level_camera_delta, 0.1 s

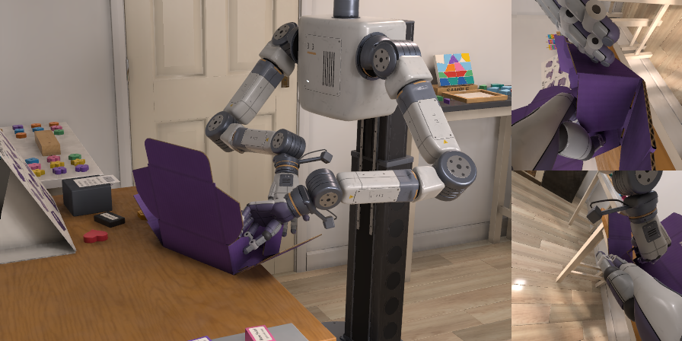R 88 654 1690, -1 100 -7, -9 -7 -99, 30, tips 55 104 75, 27 144 97, 4 154 102, -18 145 98, -40 123 85. L -23 624 1491, -57 62 -54, 68 0 -73, 0, tips 14 -40 123, 20 -52 125, 1 -51 124, -13 -50 122, -28 -49 109. Base. Camera 1493, 0 28 96, 100 0 0

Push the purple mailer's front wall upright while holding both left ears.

R498499499500499500499t500500500i500500499m500499500r500501499l500500500 L500499500500499501501t503472486i500519491m503509495r501504498l500500500 B500500500
